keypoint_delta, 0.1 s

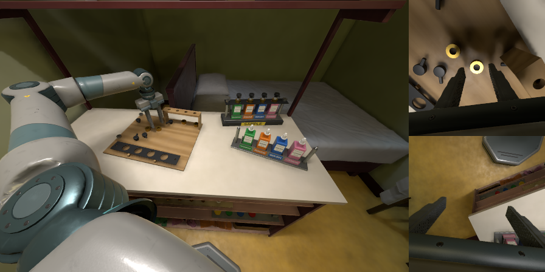R 450 296 78, 0 100 0, -83 0 56, 128. L -273 497 615, 0 100 0, 69 0 72, 50. Base. Head 34 44. Camera 554, 0 70 72, 100 0 0

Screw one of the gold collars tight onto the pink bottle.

R500500500 L500508500 B500500500
